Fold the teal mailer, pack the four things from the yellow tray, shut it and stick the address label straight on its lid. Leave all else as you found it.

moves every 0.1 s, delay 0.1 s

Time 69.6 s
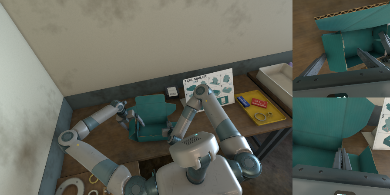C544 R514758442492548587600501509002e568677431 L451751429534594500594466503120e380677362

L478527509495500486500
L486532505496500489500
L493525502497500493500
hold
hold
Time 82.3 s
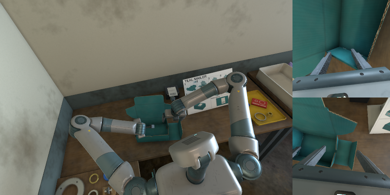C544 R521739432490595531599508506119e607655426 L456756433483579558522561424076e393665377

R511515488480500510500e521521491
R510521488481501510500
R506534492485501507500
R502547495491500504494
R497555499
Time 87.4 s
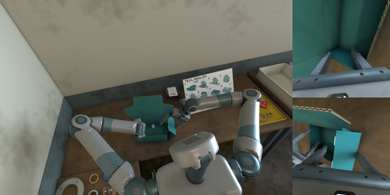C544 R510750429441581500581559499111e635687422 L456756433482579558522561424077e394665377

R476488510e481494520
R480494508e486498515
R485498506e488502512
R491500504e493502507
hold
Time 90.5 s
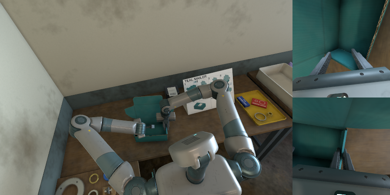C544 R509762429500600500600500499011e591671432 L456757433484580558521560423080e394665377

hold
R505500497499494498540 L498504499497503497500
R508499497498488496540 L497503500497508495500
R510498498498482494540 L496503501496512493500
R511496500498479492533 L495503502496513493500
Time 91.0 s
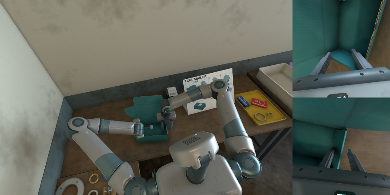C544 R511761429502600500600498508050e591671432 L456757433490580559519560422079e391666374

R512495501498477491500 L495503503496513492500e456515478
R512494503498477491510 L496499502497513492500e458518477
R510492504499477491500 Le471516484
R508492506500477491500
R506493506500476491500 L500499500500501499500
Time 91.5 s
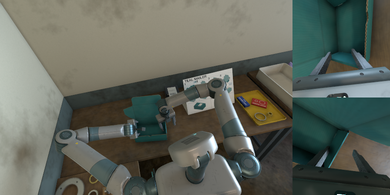C544 R513759432513599506591485539090e587669432 L454758433509580559511558419078e378671359

R504494507501476490500 L500499501
R502493506502477489500e477488506
R500492506503477488500
R498492505504478487500
R497493504505479486500
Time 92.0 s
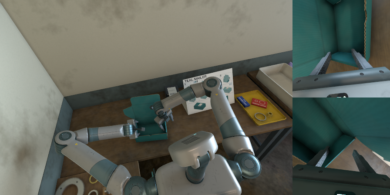C544 R512756435521595522568470567091e577663430 L454758433509580559511558419079e378672358

R497492503506481485500
R496492501507482485500
R496492501508483486500
R496494500508483487500
R495496500507482489500
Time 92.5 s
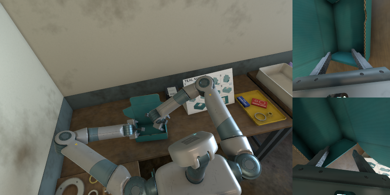C544 R509753435525587542546451574090e568658427 L454758433509580559511558419079e378672358

R495498499505482492497
R495502496503487494497
R496506493502492496489
R498509493501495498500
R501510494499493499500
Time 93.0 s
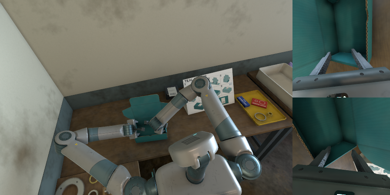C544 R507753434520581555530441575081e561656425 L454758433509580559511558419079e378672358

R504507495499488499500
R506505494498483499500
R505504493497484498506
R505504493496488497490
R506507495495495497500 L498500500500501500500
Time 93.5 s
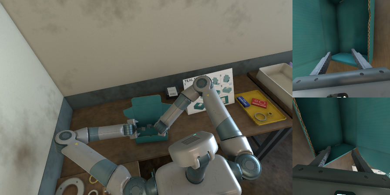C544 R507755433509580559520440578077e564656426 L455757433509580559512558419079e378672358

R506510497
R506513498496499497500 L497500501
R506516498
R506516498496499497509
R506516498495499498500
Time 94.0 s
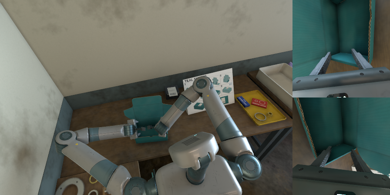C544 R507756433509579560519439577076e564657426 L455757433509580560513558420079e378673359

hold
R507513498
hold
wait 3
L501497500
R506510499495499501510 L504494499
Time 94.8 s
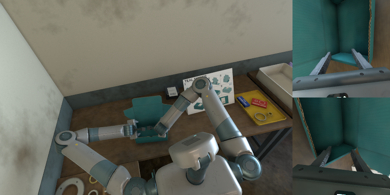C544 R507757433510579561518438577076e563658426 L455757433509580560513559420079e378673358

R502497501497499507506 L505483498
R499480503500500512500 L504471498
R498457502502500512500 L503453497
R501443498501501508496 L501443496499500500500
R502455494499505506500 L498454496497494499500e500468490
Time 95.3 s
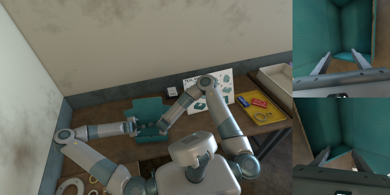C544 R506749434502582557524444579078e574651426 L456747434509580559511558419079e378664356

R501476493498511506500 L496475496494487499496e506478498
R501494494497515507500e502497498 L495494496492482498500
R501500495496517508494e501503501 L495501497491480498497
R501500494496517508500e503504501 L495501496491479498500
R500500493496517508500 L495501494490479498497
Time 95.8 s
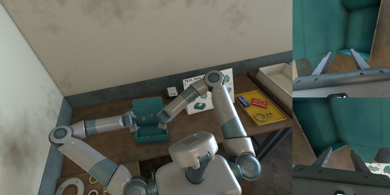C544 R507741433505586552539451578072e577647424 L455739432504584555529552419072e381658356

R500500493497517508500 L495501493490479498500
R500500493497517508494 L495501494491479497497
R500500493497517508500 L495501494491479497500
R499500493496517509500 L495501494491480498497
R499500493496517509500 L495501494491480498500
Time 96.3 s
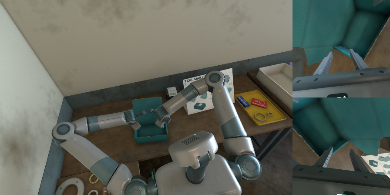C544 R508741430509591541562462569066e578650426 L453739429496589545557539428066e384656360

R499500493497517508495 L495501493491480498500
R499500493497517508500 L495501494491479498500e508497504
R499500493497517508496 L495501493490479498495e507495503
R499500494496517508500 L495501493490479498500
R499500493496517508500 L496500493491480497497
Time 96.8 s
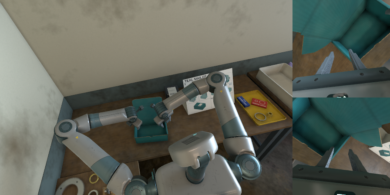C544 R509741428509595530581475554057e581652427 L452740426493594533580525445058e386655363

R499500494496517508500 L496500494491480497500
R499499494497517509494 L496500494491480497497
R499500494497517509500 L496500493490479498500
R499500493497517508500e511505497 L497500493490479498497
R498500493496517508500e510504497 L497501492491479498500
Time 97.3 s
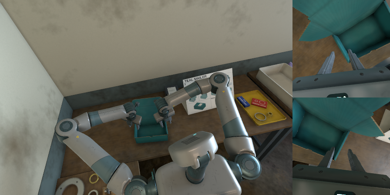C544 R509741426507598518593488534051e586655428 L451741423494598520595512470052e386655364

R498499494496517508494 L497501493491480498497
R498499494496517508500 L496500493491480498500
R498499494497516508500 L497500493491481498500
R499499496498511506500 L498500495494486498500e500500500
L500499497e501499500
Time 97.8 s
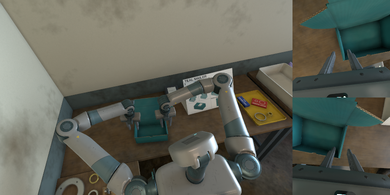C544 R509741423502600507599498510045e590657429 L450741420498600508600502498046e386656364

hold
hold
hold
R501511498500500500496 L500511498500500500496
R501523498 L500523498
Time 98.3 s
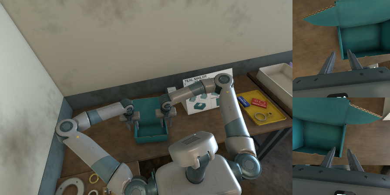C544 R509741423500600505600500505045e592658429 L450741420500600506600500505046e386656363

R501534498500500500495 L500534498500500500495
R501537499500500500495 L501537500500501500500
R501534498 L501534499500501500497
R500527498 L501527499e506513507
R500516498 L501516498
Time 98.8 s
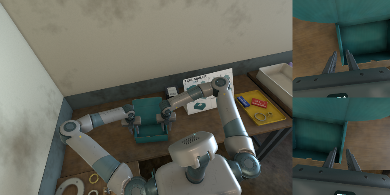C544 R509755422500600505600500505036e591666431 L450755420500600505600500504034e386663366

hold
hold
R501500498501500500495 L501499499500500500495
hold
R501499499500501500495 L500499499500500500495
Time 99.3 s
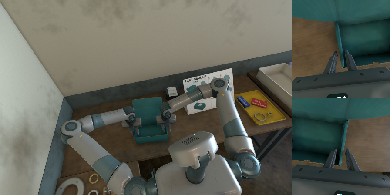C544 R509758422500600505600500505031e590668431 L451758419500600505600500504029e386664367

R501499499500501500495
R500499499500500500495 L500499499500500500495
R500499499500500500495
R500499499500500500495 L501499499500500501495
R501499499500500500495
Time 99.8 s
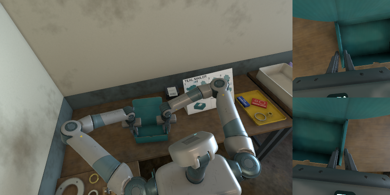C544 R509758422500600505600500504018e590668431 L450758419500600505600499504013e386664367

R501499499500500500495 L501499499500500500496
R501499499500500500495
R501499499500500500496 L500498499500500500497
R500499499500500500497
R500499499500500500497
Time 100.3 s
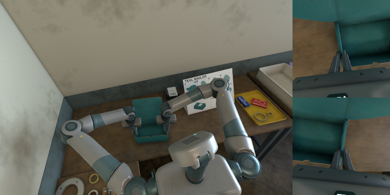C544 R509758422500600505600500504009e590668431 L450758420500600505600500504009e386664367

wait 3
R501498499 L502498498
R504492498 L504492497
R509486497e508490494 L509486496
R522486495501498500500e521490487 L521485492501498500500
R534490493501497500500e530494482 L533489487501497500500
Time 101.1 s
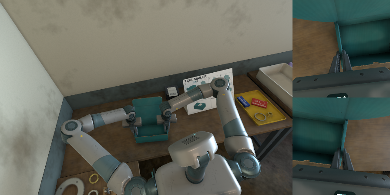C544 R510756422500600505600499504009e591667431 L451756420500600505600500505009e387663368

R544494491500496501500e540499476 L542494483500496500500
R549497490500496501500 L547497482500496500500
R550498489500496500500 L548498482
R550499489500496500500 L548498481500497499500
R549499489500496500500 L548498481500496499500e549495512
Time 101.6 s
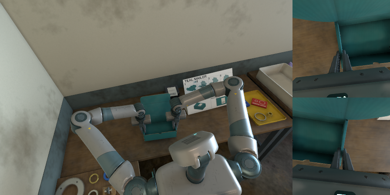C544 R527754427499600505600500510009e610665428 L469754421499600505600501510009e399659380

R550499490500496500500 L547499481500496499500e550495510
R549499490500497500500 L547499482500496499500
R547499490500497500500e533503465 L545499483500497499500
R541499491500497500500 L539499485500497499500
R532499493 L531499487
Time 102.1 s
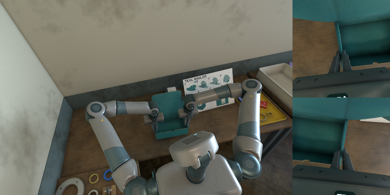C544 R550754432499600505599501516009e635667420 L492754423499600504599500516009e419657394

R520499495 L519499492
R509499497500499499500
L502499498
L499499499501500500500
hold
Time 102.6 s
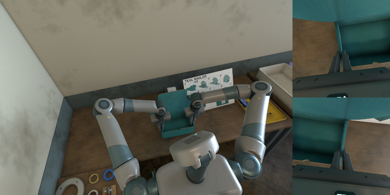C544 R557754434499600505598500518009e640668418 L499754423499600504598500518009e423657396

hold
hold
hold
hold
R498499500 L498499500
hold
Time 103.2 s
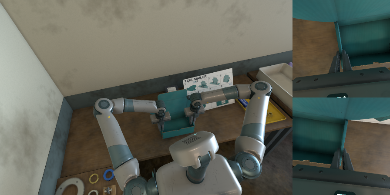C544 R557754434499600506598500518009e640668418 L499754423499600505598500518009e424657396

L498500500
hold
hold
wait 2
B500496500
B499487500
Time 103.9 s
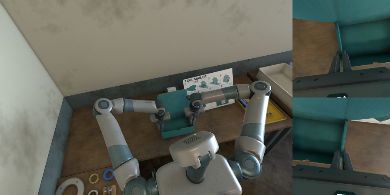C544 R557754434499600506598500518009e640668418 L499754423499600505598500518009e424657396

B498477500
L502498498 B498468500
B498460499
R501499499 B497452499
B497445499
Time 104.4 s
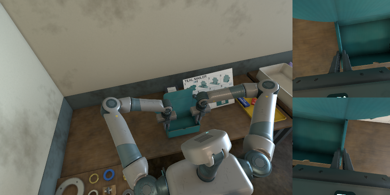C544 R570754435499600506598500518009e653668419 L512754425499600505598500518009e437657398

B497440500
B496436499
B496433499
B496432499
B496432499
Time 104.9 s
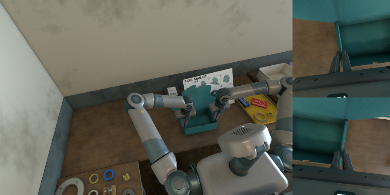C544 R603754439499600506598500518009e686668423 L545754429499600505598500517009e470657402

B496433499
B496436499
B496440499
B497445499
B497452500
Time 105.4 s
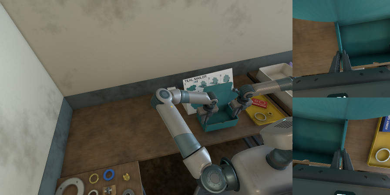C544 R640754443499600506598500517009e722668427 L582754433499600505599500517009e506657406

B497459500
B498468499
B499477499
B499486500
hold
